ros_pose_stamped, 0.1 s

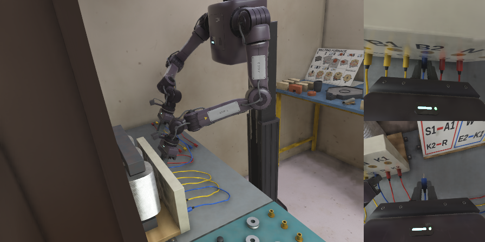R 493 2 963, 50 0 -87, 1 -100 0, 13. L 535 198 882, 50 7 -86, 15 -99 0, 13. Base. Camera 630 1133 1485, -21 -90 -38, -95 28 -12
right_pose: {position: {x: 0.4925, y: 0.0018, z: 0.9630}, orientation: {x: -0.966, y: -0.004, z: -0.259, w: 0.002}}
right_gripper: {position: 0.0134}
left_pose: {position: {x: 0.5353, y: 0.1981, z: 0.8825}, orientation: {x: -0.963, y: -0.071, z: -0.260, w: 0.017}}
left_gripper: {position: 0.0134}
base: {forward: 0.0000, left: 0.0000, turn_left: 0.000}

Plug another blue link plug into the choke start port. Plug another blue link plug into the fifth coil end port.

right_pose: {position: {x: 0.4924, y: 0.0018, z: 0.9631}, orientation: {x: -0.966, y: -0.004, z: -0.259, w: 0.001}}
right_gripper: {position: 0.0001}
left_pose: {position: {x: 0.5331, y: 0.1973, z: 0.8815}, orientation: {x: -0.963, y: -0.071, z: -0.260, w: 0.017}}
left_gripper: {position: 0.0234}
base: {forward: -0.0003, left: 0.0000, turn_left: 0.000}
